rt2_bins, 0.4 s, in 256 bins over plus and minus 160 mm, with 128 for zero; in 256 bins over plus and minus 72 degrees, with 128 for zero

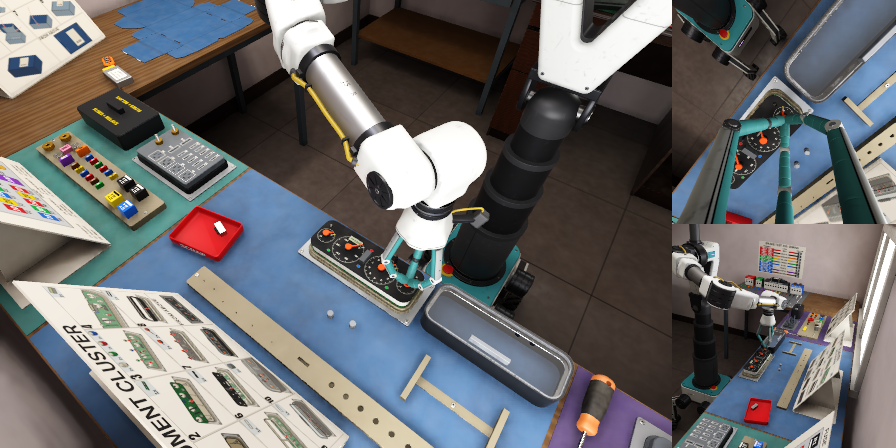R 451 -52 74, 0 0 -100, 98 20 0, 0, tips 0 -4 199, 5 3 200, -4 4 200. Base. Camera 811 62 684, -49 -38 -79, -62 78 0

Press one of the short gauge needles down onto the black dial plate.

0 128 128 149 128 128 128 255 128 127 129 130 129 129 126 129 129 128 128 128
